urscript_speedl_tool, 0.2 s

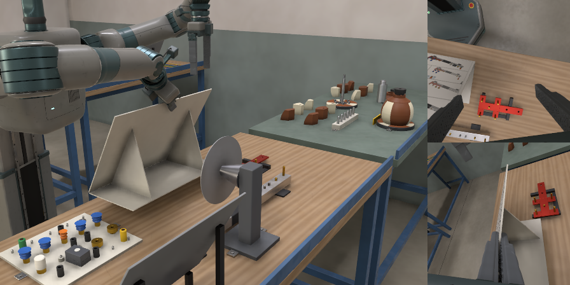R -133 338 1292, 14 62 77, 69 49 -53, 3. L -50 279 1599, 0 100 0, 31 0 95, 128. Base. Camera 648, 0 33 94, 100 1 0

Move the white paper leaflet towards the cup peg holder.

speedl(in_tool([0.076, -0.057, -0.073, 0.00, 0.00, 0.00]), a=5) # right
rq_move(255) # right
speedl(in_tool([0.000, 0.000, 0.000, 0.00, 0.00, 0.00]), a=5) # left
rq_move(0) # left
set_base([0.000, 0.000, 0.00])
